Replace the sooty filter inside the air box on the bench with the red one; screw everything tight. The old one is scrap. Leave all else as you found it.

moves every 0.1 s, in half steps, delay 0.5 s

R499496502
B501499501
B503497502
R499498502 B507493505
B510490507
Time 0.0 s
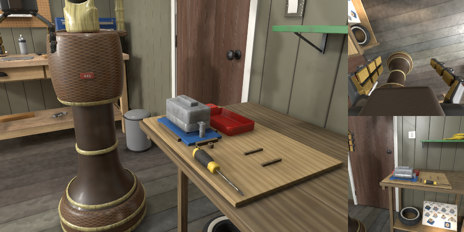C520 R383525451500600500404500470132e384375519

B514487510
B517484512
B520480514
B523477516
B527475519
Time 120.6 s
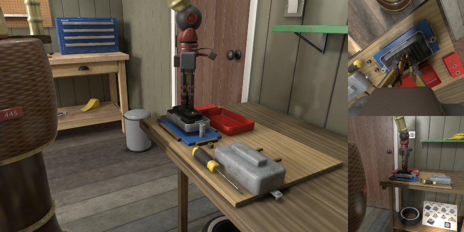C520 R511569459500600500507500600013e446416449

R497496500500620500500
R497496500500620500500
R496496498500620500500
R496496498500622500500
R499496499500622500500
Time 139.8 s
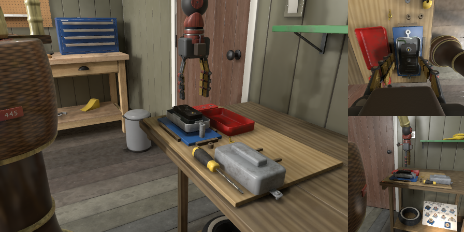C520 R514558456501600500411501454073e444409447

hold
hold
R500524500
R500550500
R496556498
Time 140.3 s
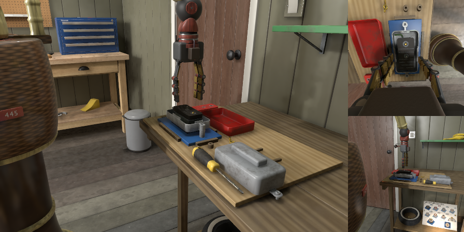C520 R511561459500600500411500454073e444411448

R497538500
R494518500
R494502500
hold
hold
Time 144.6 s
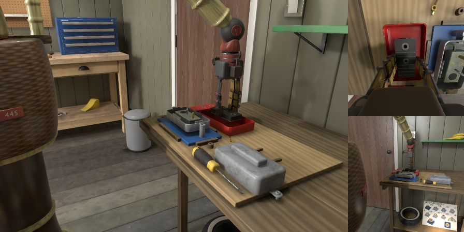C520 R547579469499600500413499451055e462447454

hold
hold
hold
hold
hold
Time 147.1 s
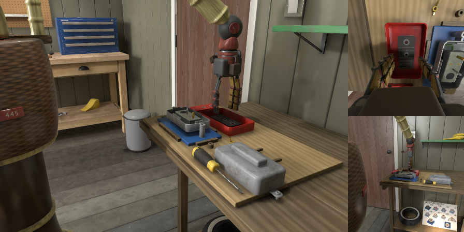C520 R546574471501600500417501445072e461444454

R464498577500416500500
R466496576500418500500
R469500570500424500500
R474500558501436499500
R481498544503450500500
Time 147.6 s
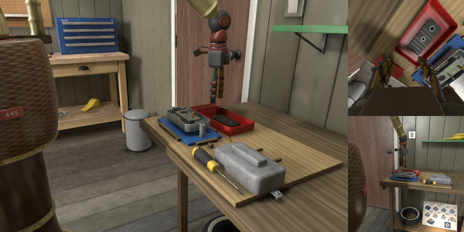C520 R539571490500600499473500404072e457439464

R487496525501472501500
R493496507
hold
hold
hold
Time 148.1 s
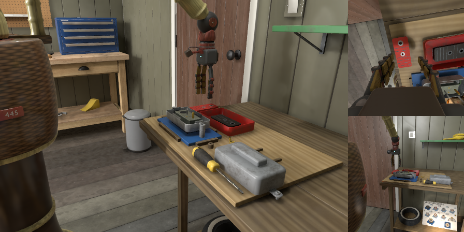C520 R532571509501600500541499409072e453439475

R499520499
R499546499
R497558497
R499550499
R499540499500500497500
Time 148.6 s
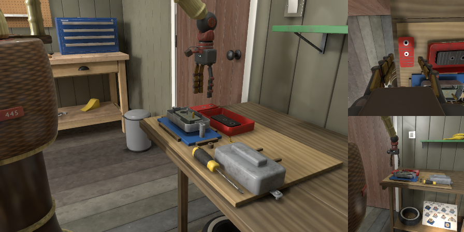C520 R531571511500600500548500412072e452439477

R496530498
R496512501
R496502501
hold
R496496498
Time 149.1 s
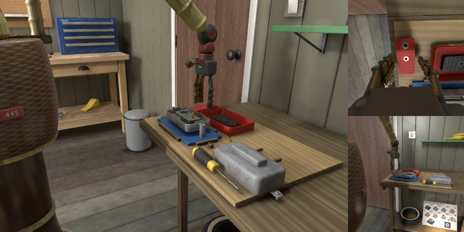C520 R531584511500600500548500412072e454448477

R496496498500500500479
hold
R497496500
hold
hold
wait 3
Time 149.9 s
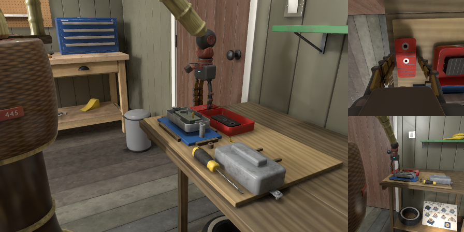C520 R531587511500600500548500412072e455452478

hold
hold
hold
hold
R496462498
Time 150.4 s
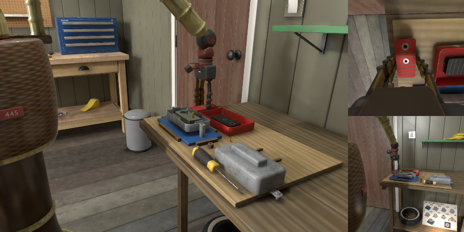C520 R531587511500600500548500412056e455452478

R496426496500504500500
R495394491501520499500
R488388478500540500500
R481396458499562501500
R473418433500580503500
R464452412500586503500
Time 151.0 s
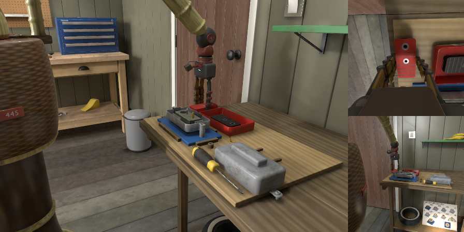C520 R531583511501600500547500412055e454450477

R458480396500586503500
R452494390499582501500
R455494390499580501500
R456494394499578501500
R456496400499576501500
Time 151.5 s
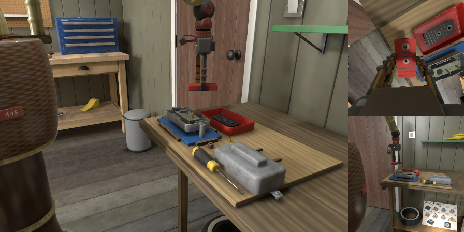C520 R527559500501600500497500400055e449425471

R462502416499564501500
R471508435500550500500
R484522464499528501500
R494528487
R497518500
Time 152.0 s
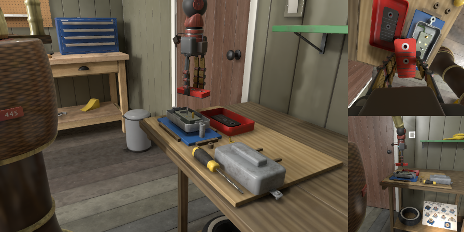C520 R515558470500600500429500429055e444412456

R499502501500500497500
R497494500500500497500
hold
hold
R497500500
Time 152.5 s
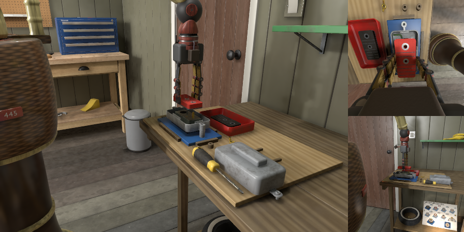C520 R511564459499600500411499454055e444412448

R499504499
R499506499
R497506500
R494506500
R496508498
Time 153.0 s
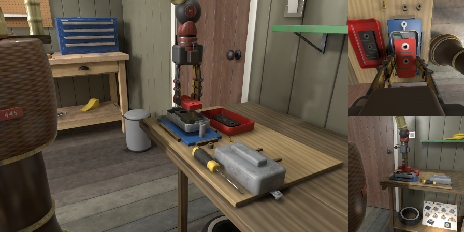C520 R511564459500600500411500454055e444412448

R497508500
R497508500
R497508500
R496506498
R497506500
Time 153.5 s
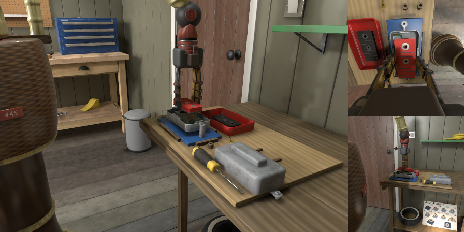C520 R511566459500600500411500454055e445414448

R497506500
R497508500
R497508500
R497508500
R497504500
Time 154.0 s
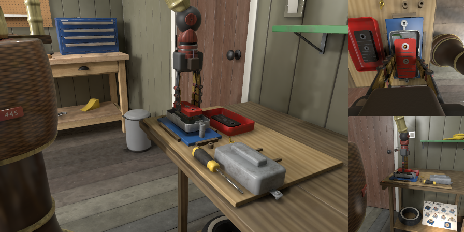C520 R511570459500600500411500454055e447416449

R497500500
hold
hold
R497498500500500500515
hold
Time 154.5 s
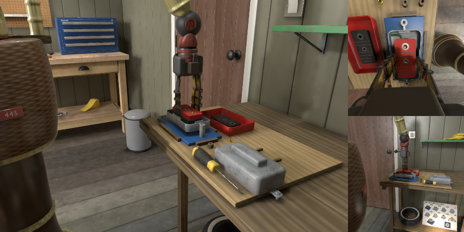C520 R511573459500600500411500454055e448419449

hold
hold
hold
hold
hold
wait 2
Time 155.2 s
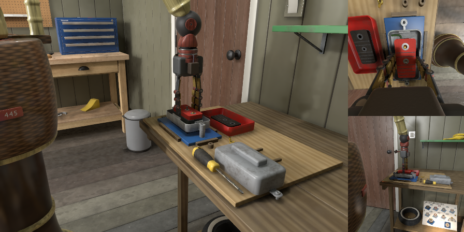C520 R511573459500600500411500454058e448419449

hold
R499460499500500500460
R505428493
R534428469
R563456441
R588482424
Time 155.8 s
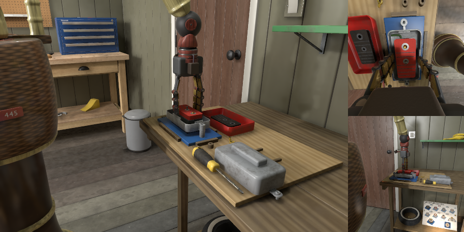C520 R511573459500600500411500454071e448419449

R597498419
R595506420
R588506424
R566524439
R543544459
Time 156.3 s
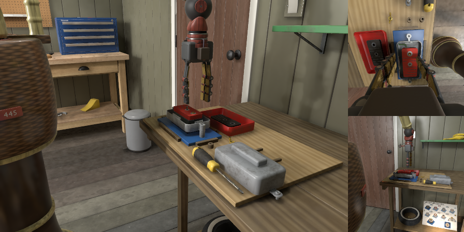C520 R520560450500600500411500454057e447414444

R520556480
R506550495
R497530503
R494506503500498497500
R496494501
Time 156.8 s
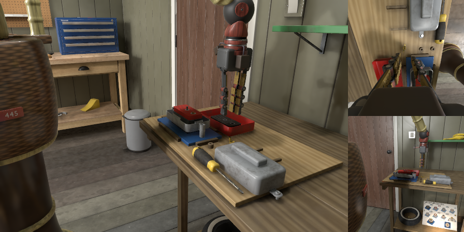C520 R543566431499600500411499454031e458430433

hold
hold
hold
hold
R499496501
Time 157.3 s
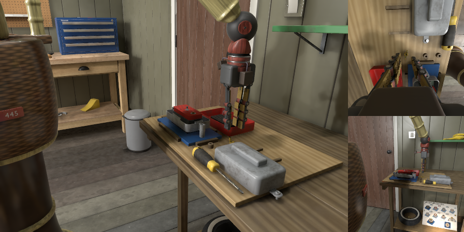C520 R545575429500600500411500454031e461440432

hold
hold
hold
R496516498500526500500
R496538498500548500500
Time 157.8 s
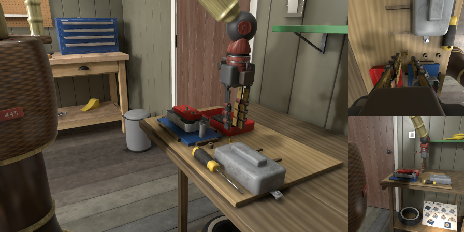C520 R545575429500600500411500454031e461440432

R496548498500538500500
R499542501
R497532500
R496522501
R496508498
R497500500
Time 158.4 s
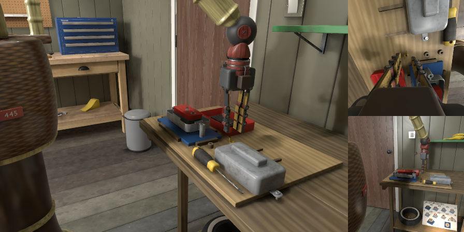C520 R545579429499600500405500470031e462444432

hold
R496496501
R496496501500500500479
hold
hold
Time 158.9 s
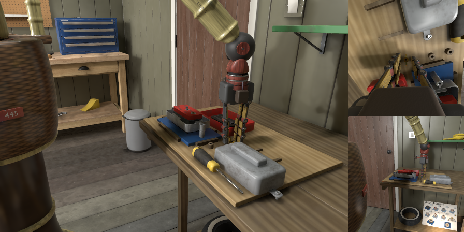C520 R545588429500600500403500476031e464451432

hold
hold
hold
hold
hold
hold
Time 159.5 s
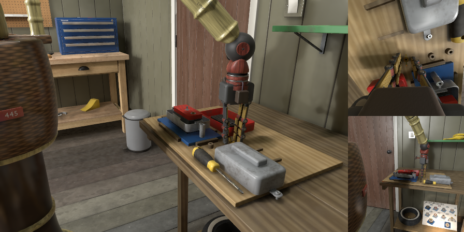C520 R545588430500600500403500476026e464451432

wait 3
R496494498
hold
hold
R497494500
hold
R497490500499494499500
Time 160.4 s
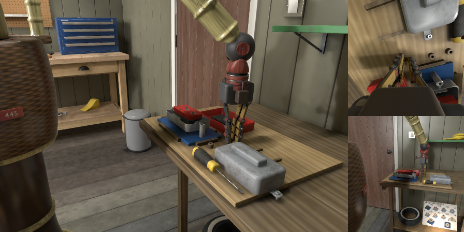C520 R545588429500600500403500476013e464451432

R497470500500456497500
R496444501501414499500
R497430500500396500500
R496430498499392501500
R497432500499390501500
R496434501500390500500
R491442505500392500500
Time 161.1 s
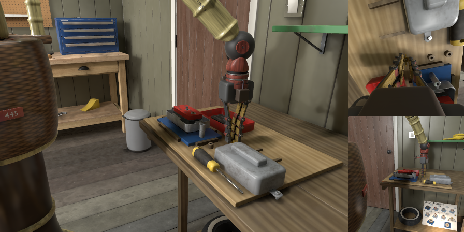C520 R545586429501600500407500463013e463448432

R484448509500392500500
R478458517500390500500
R470466524500390500500
R460478530497390500500
R454486536497390500500
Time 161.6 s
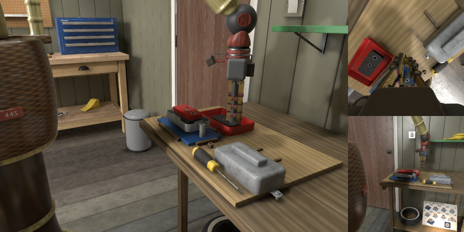C520 R545569429501600500481500402013e460435432

R450492540500392500500
R449494542501392501500
R448494541500390500500
R450494540500390500500
R448494541500392500500
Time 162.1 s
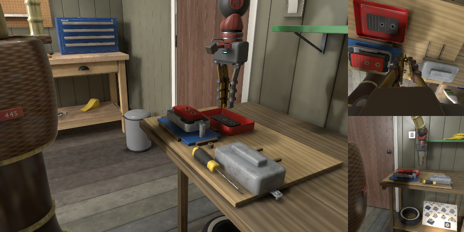C520 R539559435501600500573499432013e455424435

R448494541500392500500
R449494542500390500500
R450496540499392501500
R453502537500400500500
R459510532501412501500
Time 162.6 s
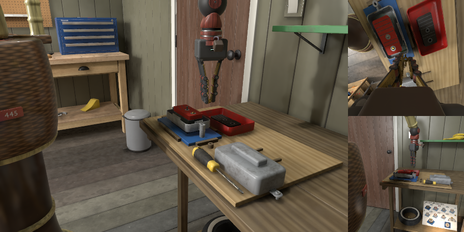C520 R526558446501600500596499527013e449415441

R475522520501446501500
R490530507
R497520500
hold
hold
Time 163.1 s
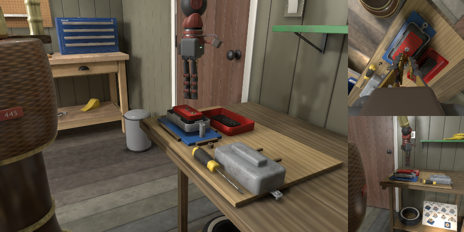C520 R514558457501600500531500595013e444410447

R494494500
R496496501499498499500
hold
R499500499
R499504499
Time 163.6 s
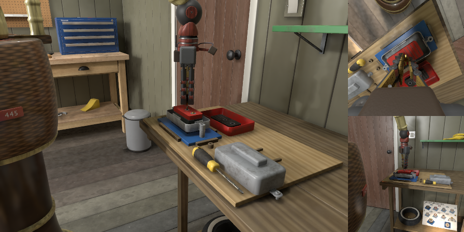C520 R511564459500600500508500600013e445413449

R499506499
R497506500
R497508500
R496508498
R496508498
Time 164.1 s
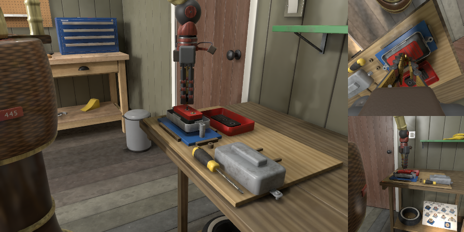C520 R511564459500600500507500600013e445413449

R497506500
R497506500
R497496500
hold
hold
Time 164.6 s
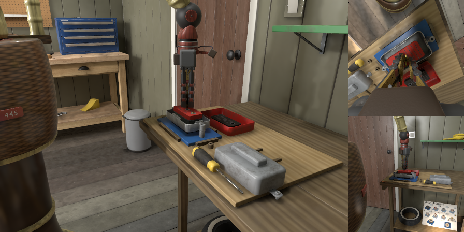C520 R511567459500600500507500600013e446415449

hold
hold
hold
R497496500500550500500
R497498500500600500500
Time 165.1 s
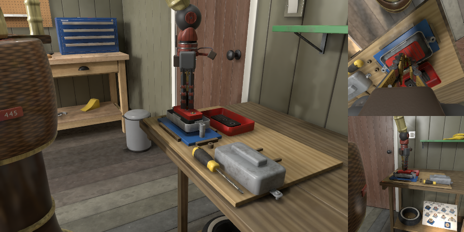C520 R511568459500600500507500600013e446415449

R497498500500620500500
R497498500500620500500
R499498499501620501500
R499498499501620501500
R499498499500622500500
R499498499500622500500
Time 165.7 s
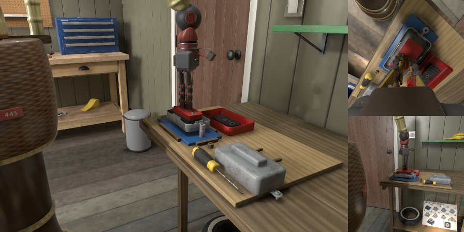C520 R511568459500600500551500586013e446415449

R499498499500620500500
R499498499500620500500
R497498500500620500500
R496498498500622500500
R496498498500622500500
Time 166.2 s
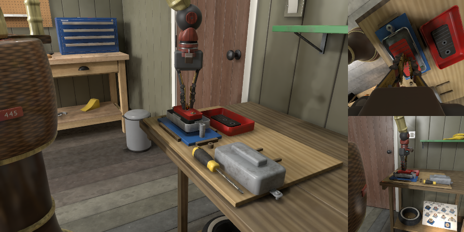C520 R511568459500600500600500491013e446416449

R496498498500620500500
R496498498500620500500
R496498498500622500500
R496498498500622500500
R497498500500620500500
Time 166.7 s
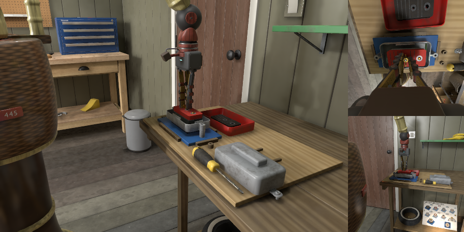C520 R511568459500600500535500406013e446416449

R497498500500620500500
R497498500500620500500
R497498500500622500500
R497498500500622500500
R497498500500620500500
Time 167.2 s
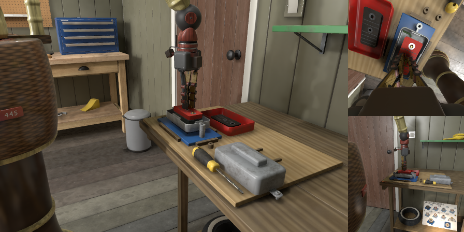C520 R511568459500600500431500428013e446415449

R497498500500620500500
R497494500500622500500
R497492500500614500500
R497492500500570500500
R497492500500526500500
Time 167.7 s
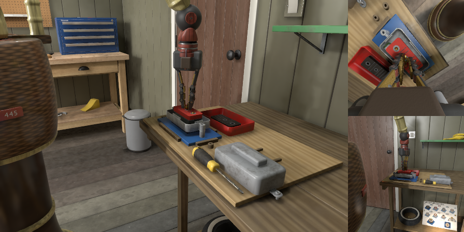C520 R511568459500600500405500531013e446416449

hold
hold
R497492500500500500529
R497494500500492500500
R497494500499450499500
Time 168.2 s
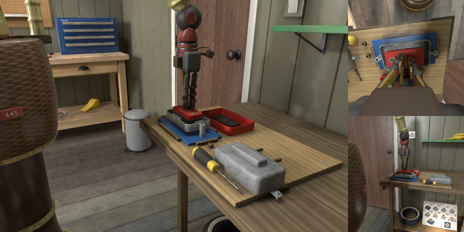C520 R511568459500600501462500593013e446415449

R497494500499404499500
R496494498500384500500
R496496498500380500500
R499498499500378500500
R497498500500378500500
R497498500500380500500
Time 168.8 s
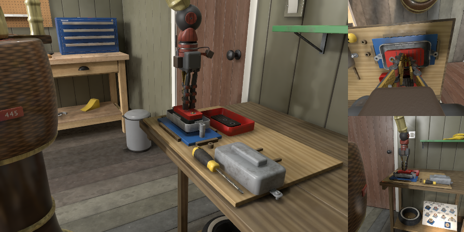C520 R511568459500600500449500586013e446415449

R496496498500380500500
R496496498500380500500
R497496500500380500500
R497496500500380500500
R499496499501380499500
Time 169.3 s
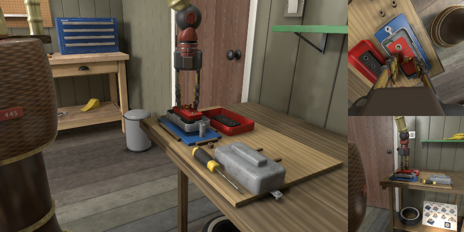C520 R511568459500600500400500493042e446415449

R499496499501380499500
R497496500500378500500
R497496500499378499500
R497496500499380499500
R497496500500380500500
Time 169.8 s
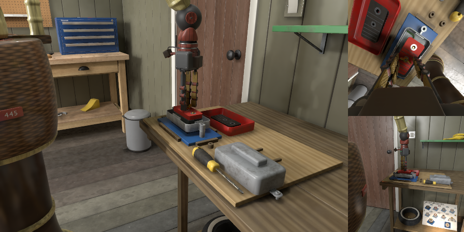C520 R511568459500600500462500407042e446415449

R499496501500380500500
R497496500501380499500
R496496501501380499500
R497496500499380499500
R497496500499378499500
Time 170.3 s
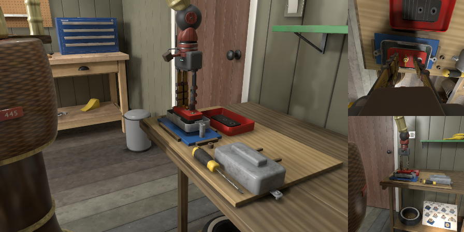C520 R511568459500600500567500426042e446415449

R496496501500378500500
R496496501500380500500
R497496500500380500500
R497496500501388499500
R497496500501430499500
